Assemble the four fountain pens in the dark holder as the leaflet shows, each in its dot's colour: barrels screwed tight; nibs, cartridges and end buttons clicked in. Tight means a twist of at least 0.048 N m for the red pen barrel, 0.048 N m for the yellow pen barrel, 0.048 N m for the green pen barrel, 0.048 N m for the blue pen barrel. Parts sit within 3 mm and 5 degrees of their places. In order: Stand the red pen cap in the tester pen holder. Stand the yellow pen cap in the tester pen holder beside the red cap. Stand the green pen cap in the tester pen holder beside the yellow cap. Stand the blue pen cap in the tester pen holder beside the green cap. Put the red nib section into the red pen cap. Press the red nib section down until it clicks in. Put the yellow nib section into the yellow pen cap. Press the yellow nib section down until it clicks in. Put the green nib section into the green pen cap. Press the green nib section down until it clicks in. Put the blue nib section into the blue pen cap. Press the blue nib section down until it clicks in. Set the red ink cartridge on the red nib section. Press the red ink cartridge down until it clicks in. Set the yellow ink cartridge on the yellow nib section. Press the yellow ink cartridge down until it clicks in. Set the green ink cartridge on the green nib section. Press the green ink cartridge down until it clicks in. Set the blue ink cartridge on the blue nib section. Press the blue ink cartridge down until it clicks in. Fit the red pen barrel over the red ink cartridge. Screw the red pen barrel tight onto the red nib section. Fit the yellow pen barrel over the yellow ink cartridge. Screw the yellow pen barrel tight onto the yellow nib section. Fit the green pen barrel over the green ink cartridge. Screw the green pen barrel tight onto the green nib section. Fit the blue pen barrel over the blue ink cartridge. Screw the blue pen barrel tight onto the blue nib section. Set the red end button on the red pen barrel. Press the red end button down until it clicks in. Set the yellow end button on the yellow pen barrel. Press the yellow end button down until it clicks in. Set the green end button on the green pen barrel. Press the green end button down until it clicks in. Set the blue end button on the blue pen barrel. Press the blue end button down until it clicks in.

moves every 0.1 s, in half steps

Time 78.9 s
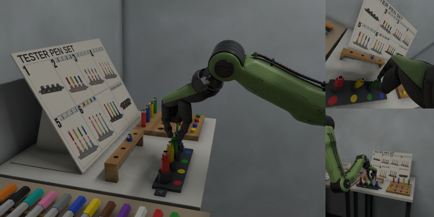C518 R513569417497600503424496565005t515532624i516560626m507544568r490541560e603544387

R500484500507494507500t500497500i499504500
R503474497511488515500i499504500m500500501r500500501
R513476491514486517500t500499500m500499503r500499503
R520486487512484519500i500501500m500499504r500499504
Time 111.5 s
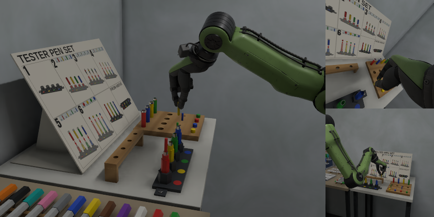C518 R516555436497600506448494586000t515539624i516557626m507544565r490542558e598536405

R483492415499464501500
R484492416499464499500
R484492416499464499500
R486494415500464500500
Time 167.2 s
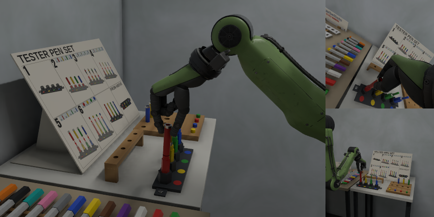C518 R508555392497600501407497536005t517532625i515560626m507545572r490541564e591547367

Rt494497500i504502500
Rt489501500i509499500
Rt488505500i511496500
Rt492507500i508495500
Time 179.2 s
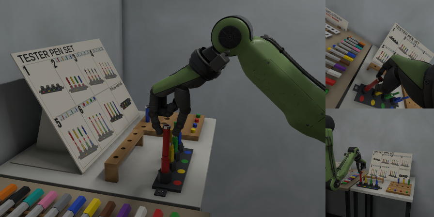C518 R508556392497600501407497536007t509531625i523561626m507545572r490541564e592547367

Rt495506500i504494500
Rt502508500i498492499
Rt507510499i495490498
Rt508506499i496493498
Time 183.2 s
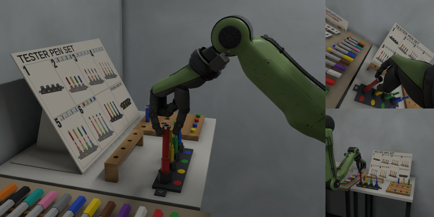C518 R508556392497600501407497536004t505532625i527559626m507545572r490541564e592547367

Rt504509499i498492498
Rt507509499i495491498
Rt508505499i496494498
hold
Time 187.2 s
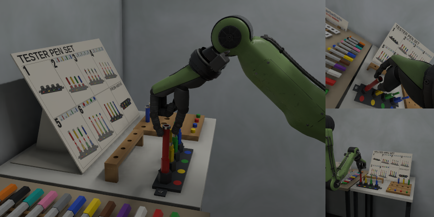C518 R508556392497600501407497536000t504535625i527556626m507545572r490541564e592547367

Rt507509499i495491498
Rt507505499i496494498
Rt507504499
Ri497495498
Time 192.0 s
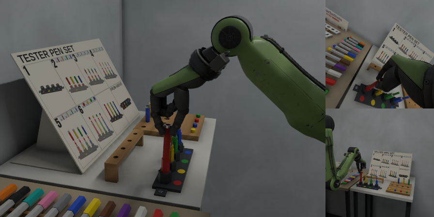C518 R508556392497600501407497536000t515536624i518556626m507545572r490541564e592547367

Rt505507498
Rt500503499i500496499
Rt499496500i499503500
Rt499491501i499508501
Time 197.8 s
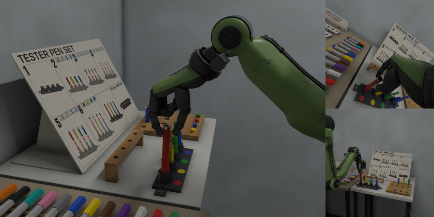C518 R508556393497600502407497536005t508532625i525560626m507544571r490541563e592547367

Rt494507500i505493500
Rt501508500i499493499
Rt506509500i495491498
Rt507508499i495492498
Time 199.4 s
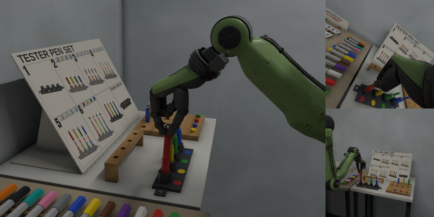C518 R508556392497600501407497536000t519536624i516557626m507544571r490541563e592547367

hold
Rt498495501
hold
Rt498500500i501500500
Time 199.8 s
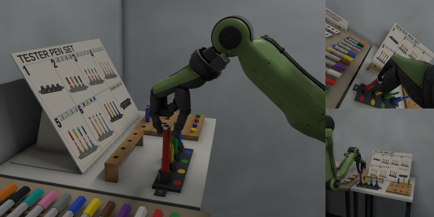C518 R508556393497600501407497536009t517529625i516563626m507544571r490541563e592547367

Rt500501500i500500499
Rt499501500i499501500m500500502r500500501
Rt499500500i499501500m499499503r500499503
Rt499500499m499500502
Rm500500501
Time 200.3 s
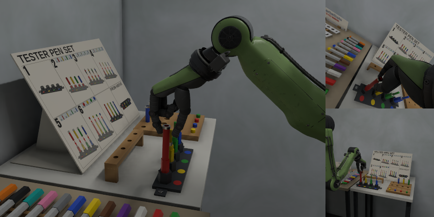C518 R508556393497600501407497536008t516530625i515563626m506544574r490540565e592547367

R500488500t500496500i500504500
R500468500
R498456504500502500500
R498460510500506500500
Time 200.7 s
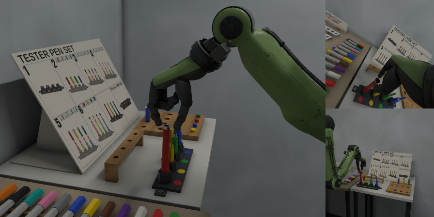C518 R508551393497600502407497537014t515527625i515567626m507544574r490540566e589547369

R496472528499512499500
R493484551499522499500
R490494572500530500500
R490502583500534500500
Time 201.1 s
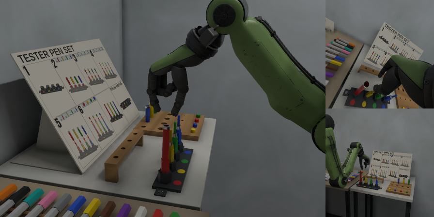C518 R507547402498600501413497549014t515526625i515567626m507544574r490540566e585545379

R490504589500536500500
R488506593500536500500
R488508596500536500500
R488508599500536500500
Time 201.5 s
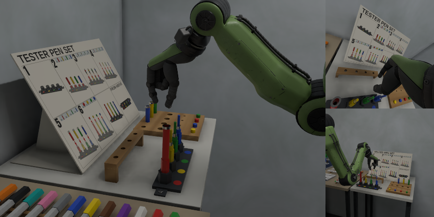C518 R505548420499600502428498570014t515526625i515567626m507544574r490540566e584541393

R488508604501536501500
R488508607501534501500
R489510609501534499500
R488508610500532500500
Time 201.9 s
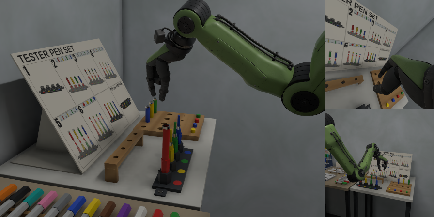C518 R502550442499600502448498585014t515526625i515567626m507544574r490540566e580535405

R488508610501528501500
R489508609501524501500
R489510609503520500500
R488514607500518500500
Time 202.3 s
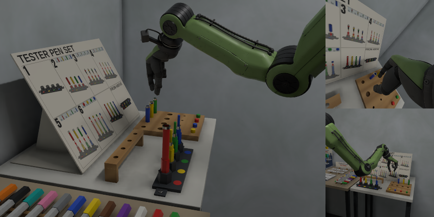C518 R499552464499600502465498593014t515526625i515567626m507544574r490540566e574527413

R489522606500514500500
R488532601501508501500
R491544585
R494556558501496501500
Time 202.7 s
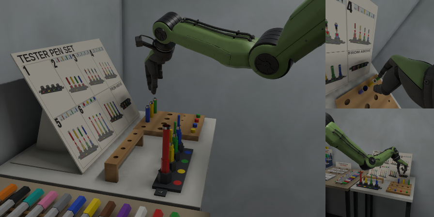C518 R496559484499600502472498596014t515526625i515567626m507544574r490540566e566519419

R498560530501492499500
R500554508501492499500
R500544500501494501500
R501532499501496501500
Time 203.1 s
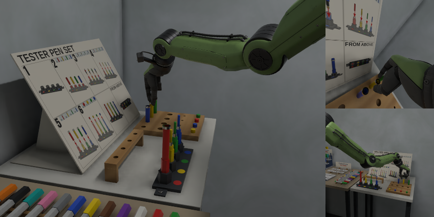C518 R496570488500600502468498595014t515526625i515567626m507544574r490540566e563517419

R501520499
R501510499500498500500
hold
hold
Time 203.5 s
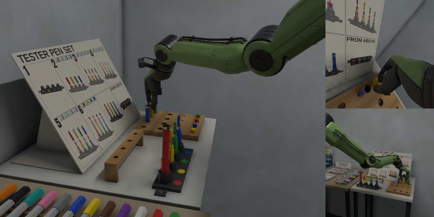C518 R496572488499600502466498594014t515526625i515567626m507544574r490540566e563518418

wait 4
Rt500507500i500494500
R499498499
Rt499507500i500493500
Rt500506500i501493500
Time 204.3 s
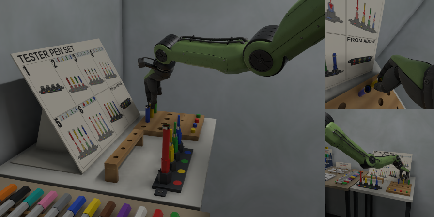C518 R496572488499600502466498594005t515533625i515561626m507544574r490540566e563518418

R500500500t500506500i501493500
Rt500504499i500496499
Rt501508497i501492497m500500498r500500498
Ri501492496m500500497r500500497
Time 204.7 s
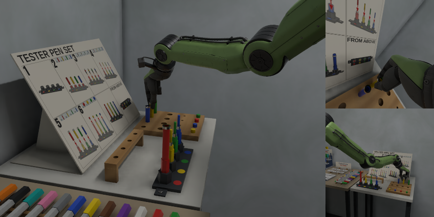C518 R496572488499600502466498594002t515534625i516559626m507544574r490540565e563518418

Rt501511497i502489497m500500497r500500497
Rm500500497r500500497
Rm500500497r500500497
Rt500508498i501492498m500500497r500500497
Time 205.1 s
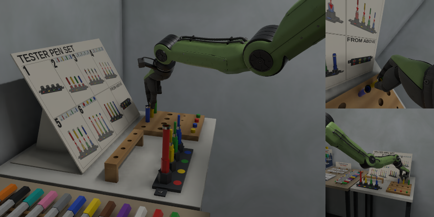C518 R496572488499600502466498594002t515535625i516559626m507544569r490540561e563518418

Rt501507498i501493498m500500497r500501498
Rm500500499
Rr500501500
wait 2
R500490500500502500500
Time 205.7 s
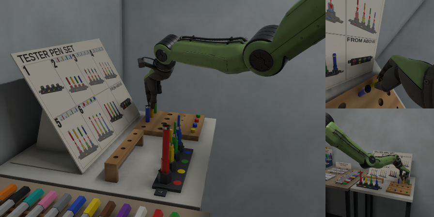C518 R496572488499600502466498594002t515534625i516559626m507544567r490541560e563518418

R500478500
R499464499500504500500
R500454494500506500500
R502436482500508500500
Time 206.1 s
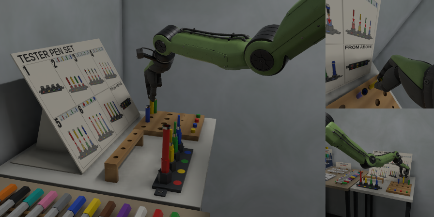C518 R496564487499600502469498595002t515534625i516559626m507544567r490541560e564518419

R508426465500508500500
R511426441
R513438420
R515452404499496499500t501508498i501492498
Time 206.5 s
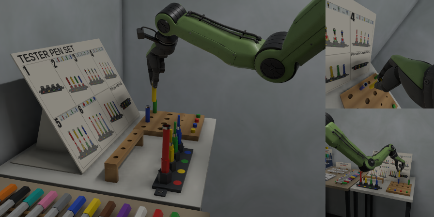C518 R499550475499600503472497596002t515534625i516559626m507544567r490541560e570521418

R516466397499490499500t502509497i501491497
R516476394499486499500t502510497m500500499
R516480394499482499500i501490496m500500498r500501499
R515482393499478499500t501510497i501490497r500501498
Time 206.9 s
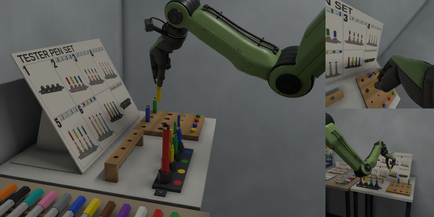C518 R502545454499600503462497593002t516534625i516558626m507544566r490542559e577528413

R516482392499474499500m500500498
R516482392499472499500
R515482393499470499500
R514482394499466499500
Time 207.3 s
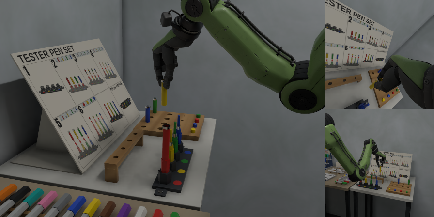C518 R506541433499600502445497583002t516535625i516558626m507544565r490542558e581535405

R514484394499464499500
R515486399497464500500
R515488404499464499500
R513492417500466500500
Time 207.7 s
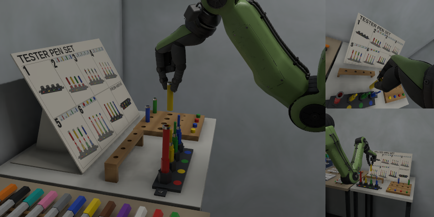C518 R510538413499600502425498567002t516535625i516558626m507544565r490542558e581540393

R508500430500470500500
R506512454497480500500t500509498i501491497
R502520476499490499500t500507499i501493498m500500501r500500501
R500514492m500500502
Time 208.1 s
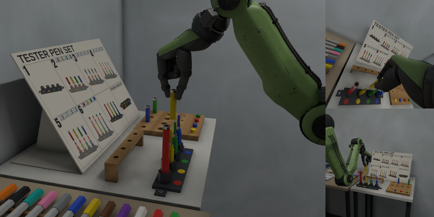C518 R511540405499600502418498557002t515534625i516558626m507544565r490542558e583544385

Rr500499502
R499500499499500501500t501508498m500500502
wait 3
R500500500
hold
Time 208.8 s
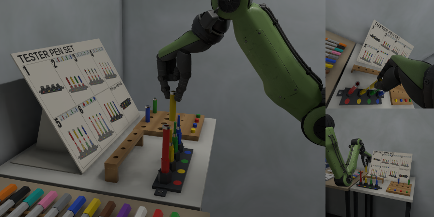C518 R511540405498600501418498557002t515534625i516558626m507544568r490541560e584544384

hold
R499504499500498500500
R497508497500496500500
R497514497
R499516499
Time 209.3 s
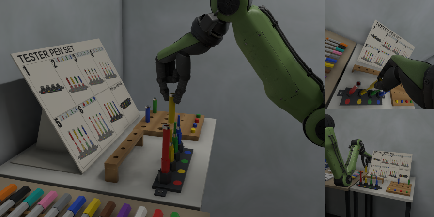C518 R510542404498600501417498556002t515534625i516558626m507544568r490541560e584544383

R500518500
R500516500500498500500
R501516499
R500516500
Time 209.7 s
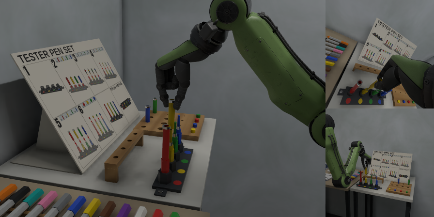C518 R510545404498600501416498555002t515534625i516558626m507544568r490541560e587545382

R500520500
R500524500500498500500
R501528499
R501528499
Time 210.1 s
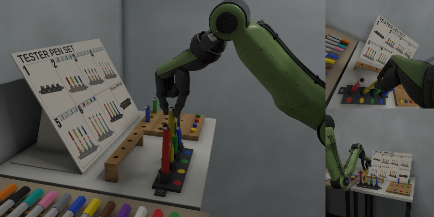C518 R510550404499600501416498554002t515534625i516558626m507544568r490541560e590545381

R500522500
R500518500500498500500
R500514500
R500510500
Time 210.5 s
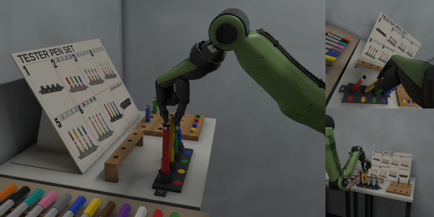C518 R510554404499600501415498553002t515534625i516558626m507544568r490541560e593546379

R501504501500502500500
R504502504
R504502504500502500500
hold
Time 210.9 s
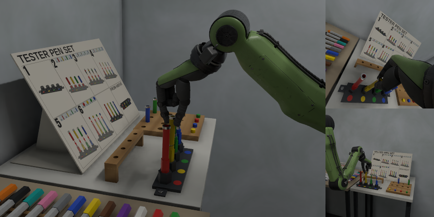C518 R511555405498600501416498554002t515534625i516558626m507544568r490541560e594546380

hold
hold
R503502500t502509497i501492497
Rt502510497i501491497m500500499r500500499
Rt502510497i502490497m500500498r500501499
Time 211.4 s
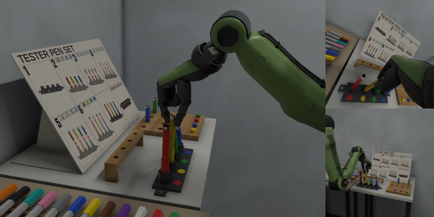C518 R511555405498600501416498555002t515535625i516559626m507544567r490542559e594546380

Rr500501498
Rm500500498
Ri501490497
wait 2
Rt500503499i501497499m500500501r500500501
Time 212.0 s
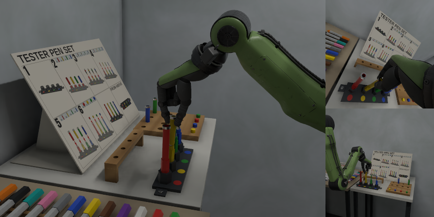C518 R511555405498600501416498555002t516535625i516559626m507544565r490542558e594546380

Rt500496500i501504500m500500502r500500502
Rt499496500i502505500m500500503r500499503
Rt495497500i505503500m500500503
Rt491501500i509499500m500500503r500500502
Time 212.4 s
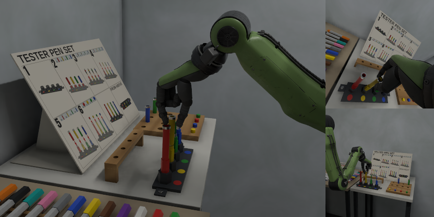C518 R511555405499600501416498555008t512531625i520563626m507544568r490541561e594546380

Rt489505500i509495500r500500502
Rt493506500i506494500m500500502
Rt499507499i501493499
Rt505509499i497492498r500500501
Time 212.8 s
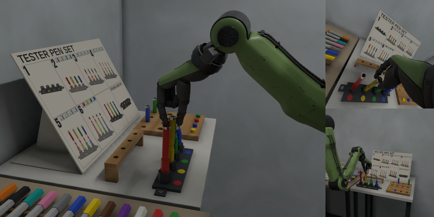C518 R511555405499600501416498555000t505538625i527555626m507544571r490541562e594546380

Rt507509499i495491498m500500501
Rt508505500i496494499r500500501
hold
Rt507504499i496494497
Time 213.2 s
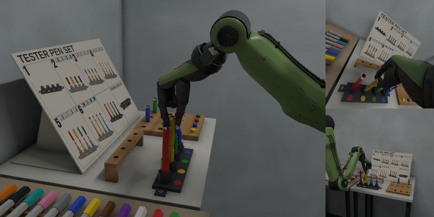C518 R511555405498600501416498555000t508538625i524556627m507544571r490541563e594546380

Rt507505498
Rt508506498i496493497
Rt508507498i496493498m500500501
Rt509507498i496493498r500500501
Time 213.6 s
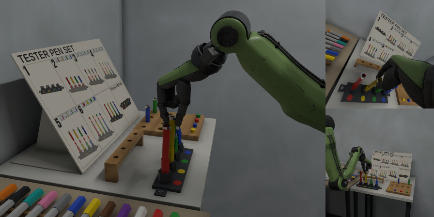C518 R511555405498600501416498555001t511536625i519559627m507544572r490541563e594546380

Ri497492497
Rt506509497
Rt502499500i499501500
Rt501496500i499504500
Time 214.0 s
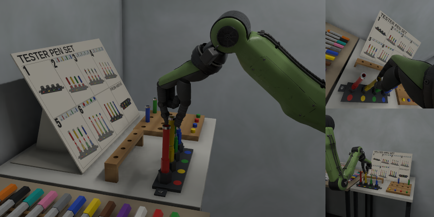C518 R511555405498600501416498555003t516534625i516560627m507544572r490541564e594546380

Ri499504500
Rt497497500i503503500
Rt492500500i508500500
Rt488504500i511496500
